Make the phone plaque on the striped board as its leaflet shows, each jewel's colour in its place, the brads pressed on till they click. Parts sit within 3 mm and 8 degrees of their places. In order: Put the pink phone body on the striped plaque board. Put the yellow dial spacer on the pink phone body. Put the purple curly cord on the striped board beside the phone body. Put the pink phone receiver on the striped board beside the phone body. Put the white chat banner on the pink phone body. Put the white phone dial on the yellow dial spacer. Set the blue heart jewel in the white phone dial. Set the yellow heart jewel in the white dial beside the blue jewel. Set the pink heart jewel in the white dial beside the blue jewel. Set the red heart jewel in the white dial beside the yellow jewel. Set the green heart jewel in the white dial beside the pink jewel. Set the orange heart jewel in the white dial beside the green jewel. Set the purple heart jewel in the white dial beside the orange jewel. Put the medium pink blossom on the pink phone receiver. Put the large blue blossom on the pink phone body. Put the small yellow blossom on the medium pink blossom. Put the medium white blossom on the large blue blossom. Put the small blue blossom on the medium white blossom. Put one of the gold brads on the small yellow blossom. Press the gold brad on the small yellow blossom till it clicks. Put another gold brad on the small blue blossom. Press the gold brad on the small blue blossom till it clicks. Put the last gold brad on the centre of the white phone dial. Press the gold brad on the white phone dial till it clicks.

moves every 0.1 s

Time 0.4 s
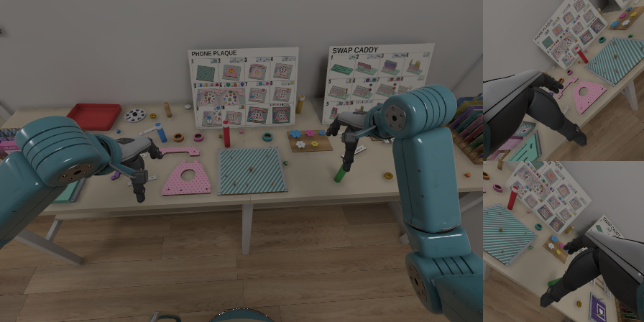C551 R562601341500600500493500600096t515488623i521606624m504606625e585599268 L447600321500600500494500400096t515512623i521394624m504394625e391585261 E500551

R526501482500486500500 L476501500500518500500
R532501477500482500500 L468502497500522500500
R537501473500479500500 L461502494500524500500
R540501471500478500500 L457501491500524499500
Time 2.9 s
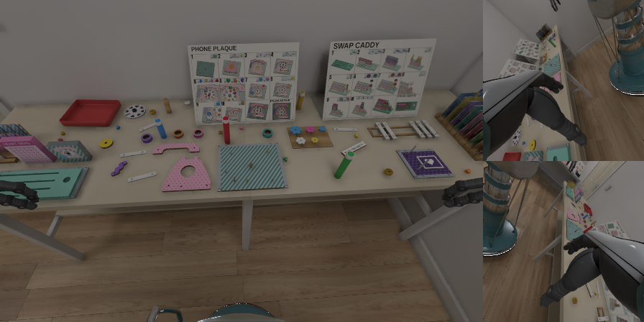C553 R622601299500600500406500533096t515488623i521606624m504606625e629570229 L377601296500600500407500464096t515512623i521394624m504394625e369561223 E500552

E501524
hold
hold
hold
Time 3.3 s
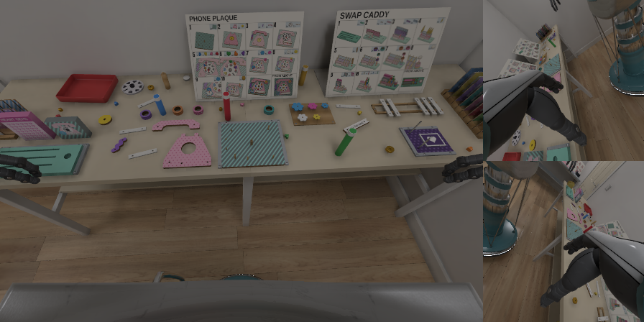C557 R623599300500600500406500534096t515488623i521606624m504606625e629569230 L378599297500600500406500465096t515512623i521394624m504394625e369560224 E500557

hold
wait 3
R500498500 L500498500
R500494500e499496502 L500494500e502500501
R500490500e498492502 L500489500e503497502
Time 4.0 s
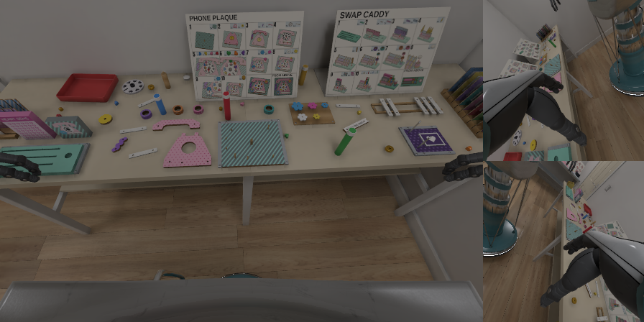C557 R623599300500600500406500534096t515488623i521606624m504606625e629569230 L378599298500600500406500465096t515512623i521394624m504394625e369560225 E500557

R500486500e498487501 L500486500e503492501
R500482499e499484501 L500483499e502488501
R500478499e500481501 L500478500e502485501
R500474500e500479502 L500474500e501483502
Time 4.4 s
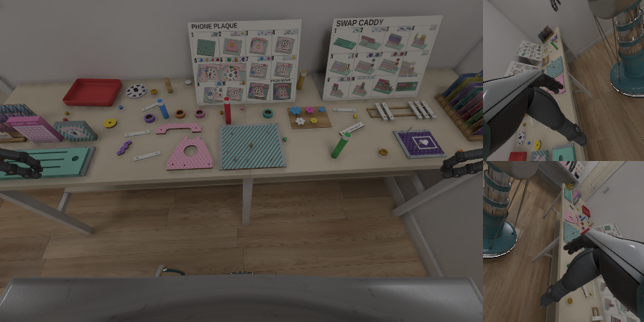C557 R623599302500600500406500534096t515488623i521606624m504606625e628571233 L378599300500600500407500465096t515512623i521394624m504394625e370564228 E500557

R500474500e500478502 L500474500e501481501
R500476500e500478501 L500476500e501480501
R500479500e500478501 L500479500e501480500
R500479500e500478500 L500479500e501481500
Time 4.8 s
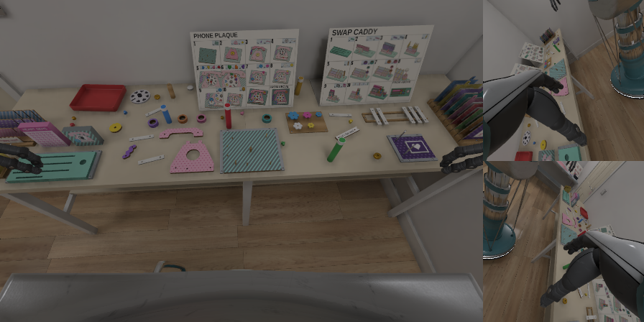C557 R623598305500600500406500534096t515488623i521606624m504606625e628571236 L378598302500600500406500465096t515512623i521394624m504394625e371566231 E500557

R500479500e500479500 L500479500e501481500
R500478500e500479501 L500478500e501481500
R500479500e499480501 L500480500e501481500
R500479500e500479501 L500479500e501480500
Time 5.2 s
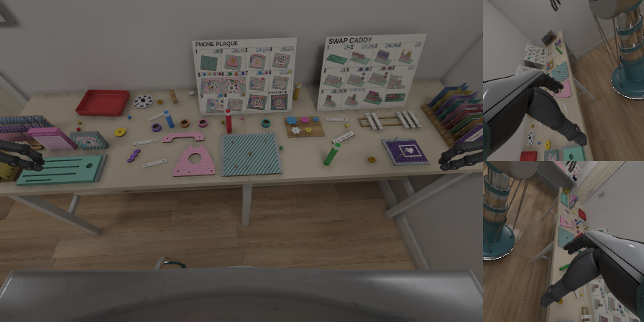C557 R623598306500600500406500534096t515488623i521606624m504606625e628572238 L378598304500600500406500465096t515512623i521394624m504394625e371566233 E500557

R500480500e500479500 L500480500e501480500
R500479500e500478500 L500479500e501480500
R500479500e500479501 L500479500e501480500
R500479500e500479501 L500478501e501480501
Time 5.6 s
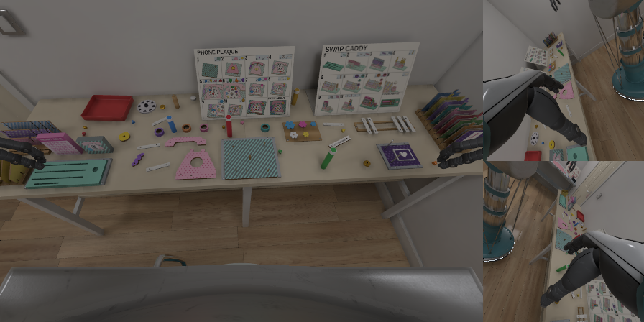C557 R622598308500600500406500534096t515488623i521606624m504606625e628572239 L378598305500600500406500465096t515512623i521394624m504394625e371567234 E500557

R500480500e500479501 L500479501e501481501
R500479500e500479501 L500479500e501481500
R500479500e500480501 L500480500e501481500
R500479500e500480501 L500479500e501481500
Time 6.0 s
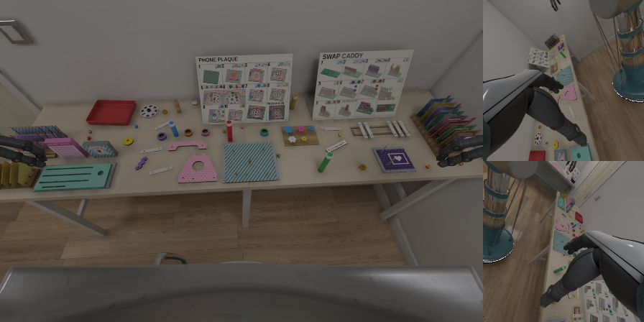C557 R622598309500600500406500534096t515488623i521606624m504606625e628572240 L378598306500600500407500465096t515512623i521394624m504394625e371567235 E500557

R500481500e499480501 L500480500e501481500
R500479500e500479501 L500479500e501480500
R500479500e500479501 L500480500e501481500
R500479500e500479501 L500479500e501481501
